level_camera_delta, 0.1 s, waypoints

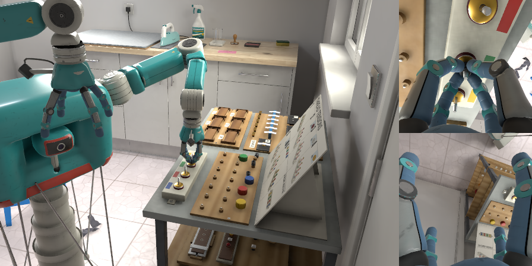R -245 293 679, 0 100 0, 67 0 75, 126, tips 0 -73 123, 72 0 123, 0 72 123, -72 0 123. L -18 597 1075, -1 100 0, -72 0 -69, 10, tips 0 12 123, 11 0 123, 0 -12 122, -12 0 122. Base. Camera 1450, 1 42 91, 100 -2 0

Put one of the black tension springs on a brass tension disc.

R500500500 L500500500500500500490t500496498i493500497m500506497r506500497 B499500500
